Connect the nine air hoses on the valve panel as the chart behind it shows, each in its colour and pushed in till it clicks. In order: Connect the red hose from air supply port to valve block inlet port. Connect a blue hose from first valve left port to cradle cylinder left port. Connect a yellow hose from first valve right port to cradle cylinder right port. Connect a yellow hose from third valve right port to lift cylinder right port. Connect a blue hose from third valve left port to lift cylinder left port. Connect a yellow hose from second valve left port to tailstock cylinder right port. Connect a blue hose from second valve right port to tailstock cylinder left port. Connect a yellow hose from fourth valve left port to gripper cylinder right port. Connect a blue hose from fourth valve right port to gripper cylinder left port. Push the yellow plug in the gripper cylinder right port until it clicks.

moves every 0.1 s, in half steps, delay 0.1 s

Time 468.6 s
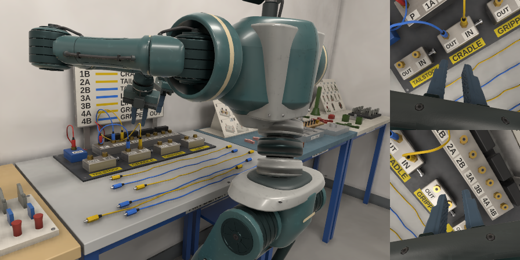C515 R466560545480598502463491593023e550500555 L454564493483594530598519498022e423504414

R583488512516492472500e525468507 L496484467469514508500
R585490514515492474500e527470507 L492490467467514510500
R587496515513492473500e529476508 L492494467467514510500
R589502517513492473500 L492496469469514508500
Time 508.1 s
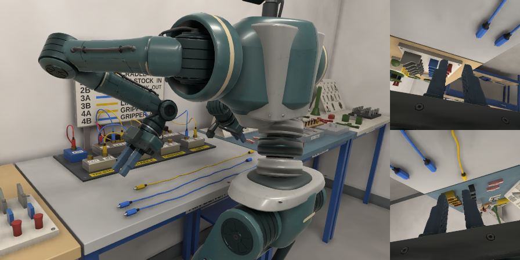C515 R553583529553567551435494576023e553506556 L453583430449569448573504432023e425509425

R539536491506492483500 L521534474485504508500e521538545
R527532491503496490500 L517530480492502503500e518520536
R515524494 L512522487e511508524
R507512495 L505512495500500500500
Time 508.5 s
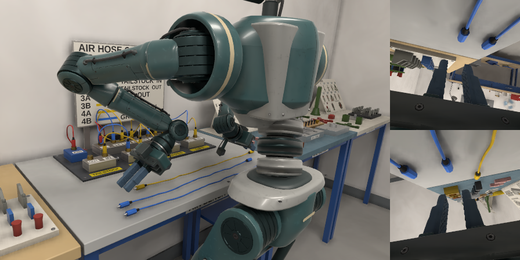C515 R562592527559556558430500571023e548517552 L458591424442557442570500429023e430519436

L502504498
hold
hold
R498512502 L498510502
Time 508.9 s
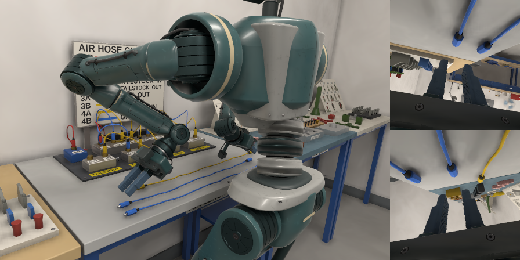C515 R562593526559556558430500571023e548517552 L458592423442557442570500429023e431519437

R496524503 L496522503
R495528505500502500500 L496530503
R498530504 L498532502
R500528502 L500530502
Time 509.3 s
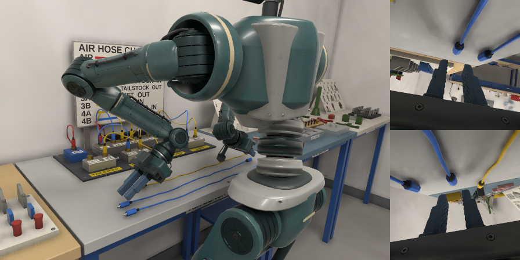C515 R561597527559556558430500572023e547520552 L458596424442557442570500429023e431521437

R500524500e493508495 L500524500
R500518500 L500516500
R500510500 L500512500
R500504500
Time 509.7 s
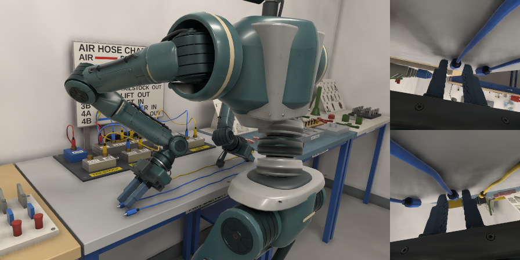C515 R561602527559556558430500572022e546523550 L458602424442557442570500429023e433525438

hold
hold
R500504500498500500477 L500502500500500498477
hold
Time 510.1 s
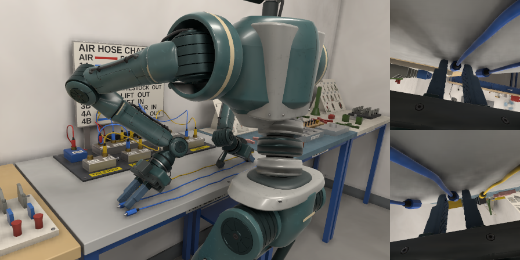C515 R561602527559556558430500572021e546523550 L458602424441557442570500429022e433525438

L500502502502500500500
L500502500
hold
hold
R500490498 L498488502
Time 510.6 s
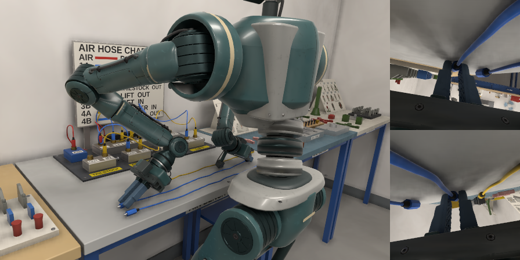C515 R561602527559556558430500571013e546523550 L458602424442557442570500429012e433525438

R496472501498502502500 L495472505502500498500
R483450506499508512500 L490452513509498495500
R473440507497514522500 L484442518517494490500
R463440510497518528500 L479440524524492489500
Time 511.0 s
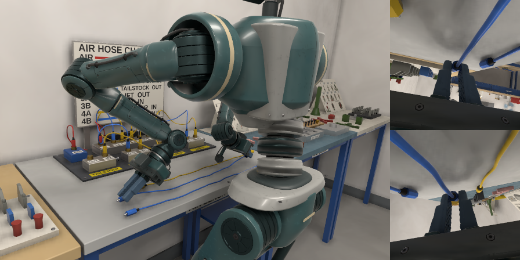C515 R558594528558561555433496574013e550513554 L456594426444562445571501429012e428515432

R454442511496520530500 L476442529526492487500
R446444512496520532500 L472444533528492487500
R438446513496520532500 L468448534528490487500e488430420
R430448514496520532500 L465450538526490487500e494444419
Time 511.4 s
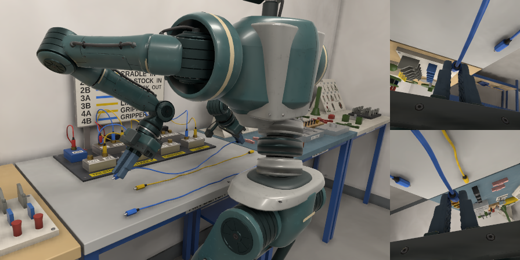C515 R549583530550573546445486583014e558503558 L451583432454576454575506435012e424503420

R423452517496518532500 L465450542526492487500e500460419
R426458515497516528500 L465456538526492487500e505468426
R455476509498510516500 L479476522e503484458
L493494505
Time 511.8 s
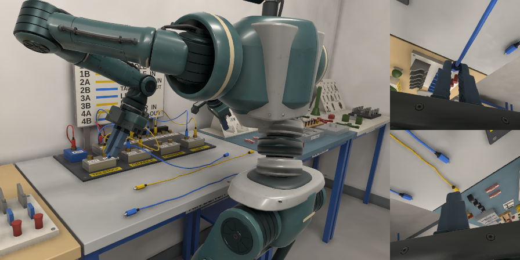C515 R532571534537585537463477590000e564493559 L443572441466589469581510443012e423493401

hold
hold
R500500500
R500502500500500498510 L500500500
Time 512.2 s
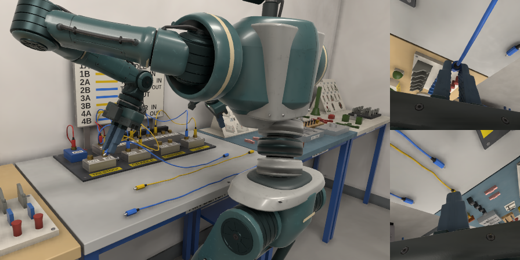C515 R531571534536586537464477590000e564493559 L443572441466589469581510442012e423493402

R504506500500496496506
R508512501501492490506
R512522501502488482500
R516532502505484476510
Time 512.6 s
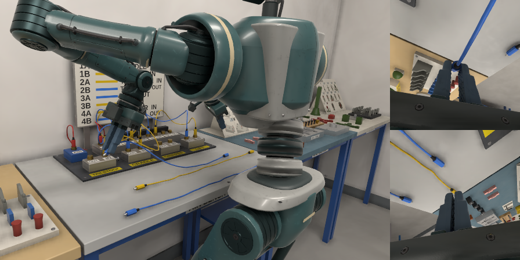C515 R532572534538584538460478589005e562494558 L443572441466589468581510442012e423493402

R516534502505480474500
R514532502503480474507
R514532504503480474500
R512534503505480474500
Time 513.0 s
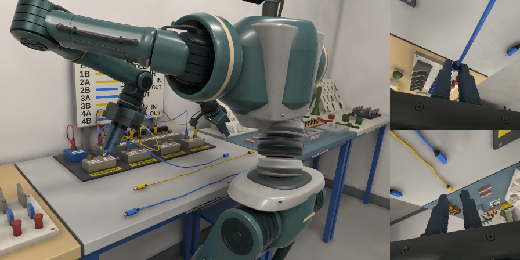C515 R536580535549573548443486581022e552501555 L443572441466589468581510442012e423493402

R510532503505480474500
R508530503503482474500
R506528503503484478500
R504526502504486484500
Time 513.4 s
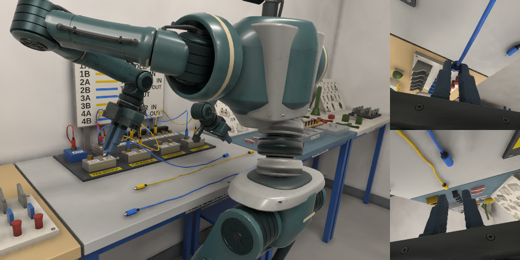C515 R538588535555561557430496571022e543508551 L443572441466589468581510442012e423493402

R504524500501492490500
R504520499
R502510500500500500500
hold
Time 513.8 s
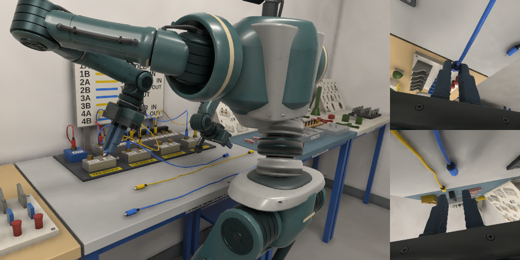C515 R539592535556557560426500568022e541512550 L443572441466589468581510442012e423493402

hold
R498510504500496500500
R497522506500494500500
R499530506500494502500
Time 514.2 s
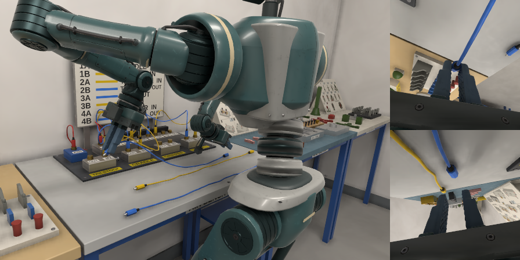C515 R539594536554557561425500566022e541514549 L443572441466589468581510442012e423493402

R497530506500494502500
R500528504e493512493
R500524502
R500516500
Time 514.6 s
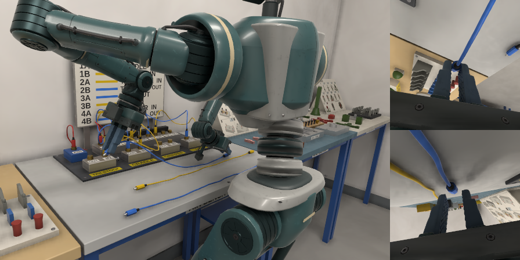C515 R538600537552558563423500564022e540516548 L443572441466589468581510442012e423493402

R500510500
hold
R500502500
R500502500498500500478
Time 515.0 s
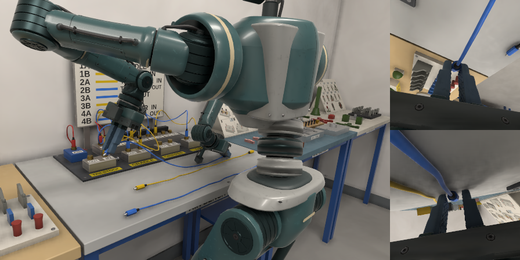C515 R538602537552558563423500564022e540518547 L443572441466589468581510442012e423493402

hold
hold
hold
hold
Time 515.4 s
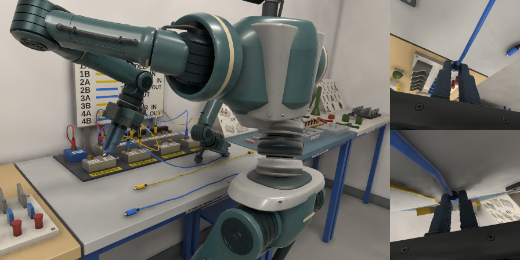C515 R538602537552558563423500564013e540518547 L443572441466589468581510442012e423493402

hold
R500488500 L500496502
R500470500500502502500 L498492502
R494446499499506510500 L495486505506498497500
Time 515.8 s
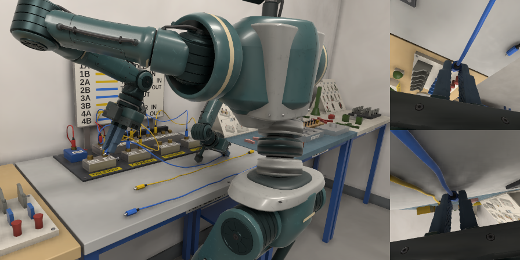C515 R538600537552558563423500564013e540517548 L443571441466589469581510442012e423493402

R486430498498512518500 L495480509511496493500
R480428498495516524500 L493478511515496492500
R476434497495520528500 L490476513517494492500
R470440498495520528500 L490476515517494492500
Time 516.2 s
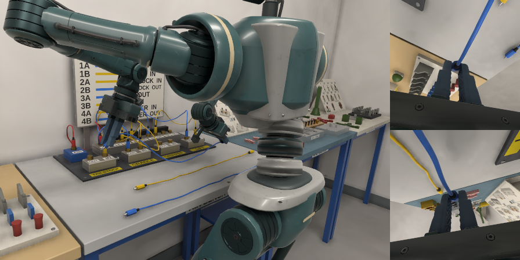C515 R535585537548567556430491571013e546506553 L442567443472593476583511446012e424491395

R464442500494520530500e533450512 L488476519517496492500
R458444501494520530500 L484476518517494492500
R451446502494520530500 L481476522519494492500
R445452503494520530500 L481478522517494490500
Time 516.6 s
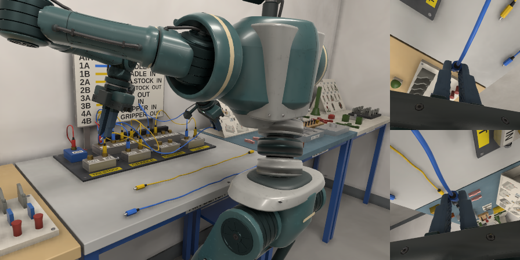C515 R525571537538581545448478583013e555493556 L438561448480597489587512452012e426492385

R441456505494520530500 L479478524517494492500
R437458506496520530500 L477478523517494492500
R433462506496520530500 L477480525519494492500
R429466507494520530500 L477484527519496490500
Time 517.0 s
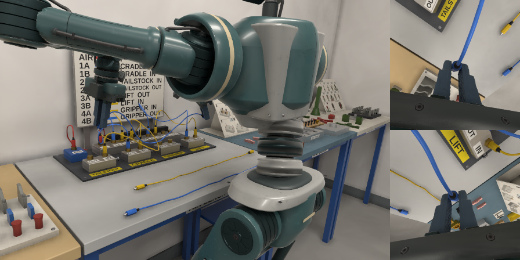C515 R511561538525589537468471590013e558489556 L433556454487599501590512458012e428493380

R424470509494520530500 L475486527517496490500
R422476511494520530500e491492495 L475488527517494492500
R422482511494518530500 L475490527517494492500
R422486511496518532500 L475496527517494492500
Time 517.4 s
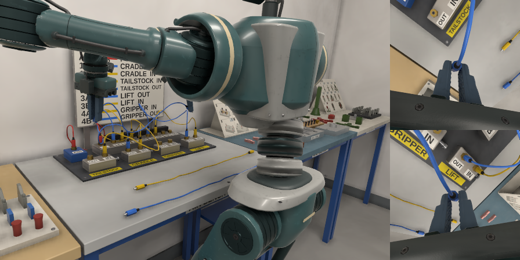C515 R496556541512594531486470594013e557488556 L429554459493599512592511462012e428494378

R422490513496520532500 L474500529519494490500
R424496513494520530500 L474502529519494490500
R426500513494520530500 L477504527517494492500e500502500
R428506513496520532500 L478510528517494492500e500500498
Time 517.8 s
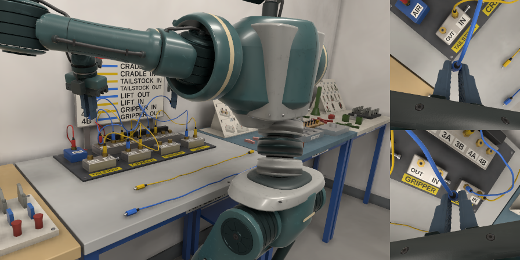C515 R477554544492596527510474596013e552491554 L422554466500596527595508469012e428495377

R430510514496518532500 L480514528519494492500
R434514514494518532500e486518496 L481518526519494492500
R438518515494520532500 L481522524517494490500
R442524513496520530500 L485526524517494490500
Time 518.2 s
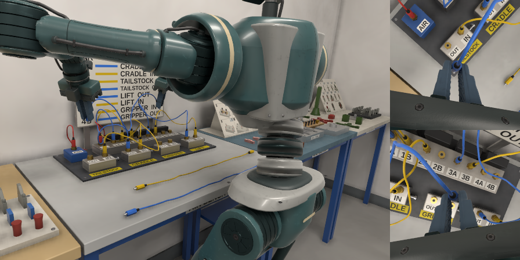C515 R462557547473593526530482594013e549495553 L418559472506592540596505474012e428497377

R446530512496520530500 L487530525519494492500
R452534510494518532500 L489534523519494492500
R458536511494518530500 L491538521517494492500
R462546512497516526500 L493548521515496494500
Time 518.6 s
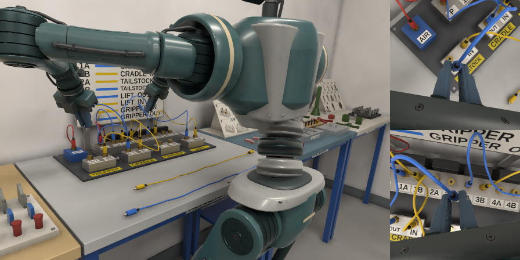C515 R451564550457586528546494588013e547503553 L416566477509585552598502479012e427501378

R464560512498512520500 L493560521511496493500
R472568511499506512500e481540488 L496570520
R481570510 L498570516
R489552505 L501554510
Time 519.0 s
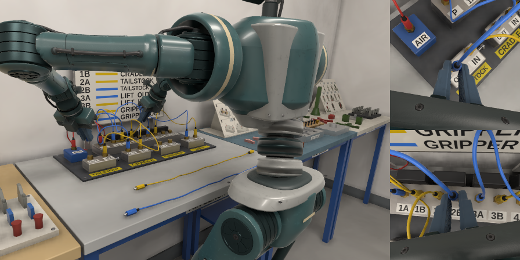C515 R445576553451582530552500586013e544510551 L415579481511582556598500480012e426505382

R496534501 L501532506
L502514502
R502504500 Le497494506
hold
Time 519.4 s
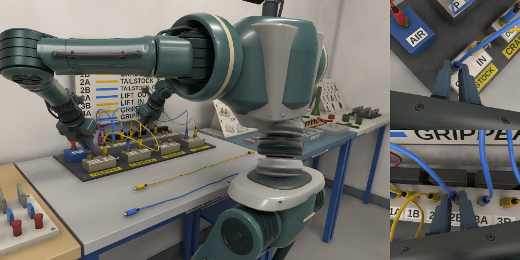C515 R444582553451582530552500586013e542515550 L416586482511582556598500481012e425507386

R500500500
hold
hold
R500506500 L500506502
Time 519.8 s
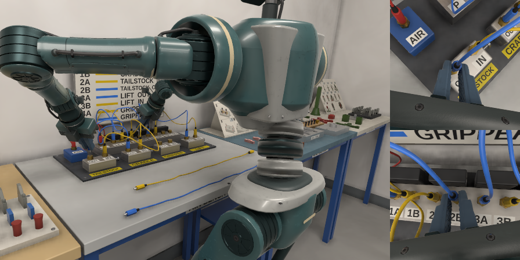C515 R444582553451582530552500586013e542515550 L416585482511582556598500480012e425507386

R502512500 L500510502
R502516500 L500512502
R500516500 L500512500
R500516498e495502495 L500514500
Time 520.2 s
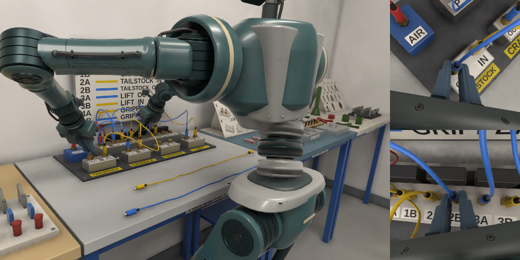C515 R444585553451582530552500586013e542516550 L416587482511582556598500481012e425508387

R500516500 L500516498
R502518498 L500518498
R502522498 L498524498
R502524498 L498526500
